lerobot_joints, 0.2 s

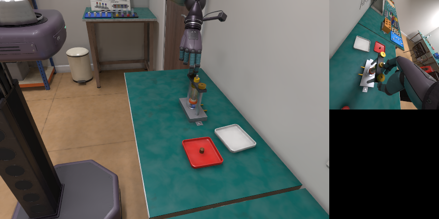R joints -43 81 -67 74 -144 -70 -85, 587 -16 160, 0 2 -100, -31 -95 -2, 33, tips 15 23 124, 24 70 125, 6 71 125, -10 40 66, -21 39 59. Torso joints 820. Base. Camera 306 -677 485, 21 78 -59, 97 -23 5
{"j1.pos": -43.4, "j2.pos": 81.3, "j3.pos": -66.6, "j4.pos": 74.4, "j5.pos": -143.8, "j6.pos": -69.6, "j7.pos": -85.1, "grip.pos": 34, "thumb_x.pos": 15.3, "thumb_y.pos": 22.7, "thumb_z.pos": 124.2, "index_x.pos": 24.0, "index_y.pos": 70.3, "index_z.pos": 125.0, "middle_x.pos": 6.3, "middle_y.pos": 70.6, "middle_z.pos": 125.5, "ring_x.pos": -9.8, "ring_y.pos": 40.1, "ring_z.pos": 65.8, "little_x.pos": -21.1, "little_y.pos": 39.2, "little_z.pos": 59.4, "t1.pos": 820.1, "forward.pos": 0.0, "left.pos": 0.0, "turn_left.pos": 0.0}

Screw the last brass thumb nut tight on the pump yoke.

{"j1.pos": -50.5, "j2.pos": 74.3, "j3.pos": -62.7, "j4.pos": 93.0, "j5.pos": -140.8, "j6.pos": -36.3, "j7.pos": -121.8, "grip.pos": 34, "thumb_x.pos": 15.2, "thumb_y.pos": 22.8, "thumb_z.pos": 124.2, "index_x.pos": 23.9, "index_y.pos": 69.5, "index_z.pos": 124.9, "middle_x.pos": 6.2, "middle_y.pos": 71.2, "middle_z.pos": 125.5, "ring_x.pos": -9.8, "ring_y.pos": 40.0, "ring_z.pos": 65.8, "little_x.pos": -21.5, "little_y.pos": 39.2, "little_z.pos": 59.0, "t1.pos": 820.3, "forward.pos": 0.0, "left.pos": 0.0, "turn_left.pos": 0.0}
